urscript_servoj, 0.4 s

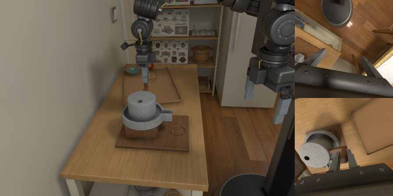R joints 107 23 -116 88 -72 17 -4, 579 -213 196, 0 0 -100, -37 -93 0, 22. L joints 136 25 -125 143 -51 15 -160, 350 200 267, 0 0 -100, 0 100 0, 110. Torso joints 799. Camera 741 632 605, -16 -85 -51, -97 22 -5
servoj([1.8736, 0.3973, -2.0169, 1.5328, -1.2533, 0.2919, -0.0743]) # right
rq_move(205) # right
servoj([2.3654, 0.4402, -2.1853, 2.5008, -0.8881, 0.2671, -2.7859]) # left
rq_move(0) # left
set_torso([0.799])

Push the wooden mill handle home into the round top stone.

servoj([1.8705, 0.3799, -2.0137, 1.5152, -1.2538, 0.2965, -0.0729]) # right
rq_move(255) # right
servoj([2.3651, 0.4423, -2.1864, 2.5009, -0.8885, 0.2665, -2.7881]) # left
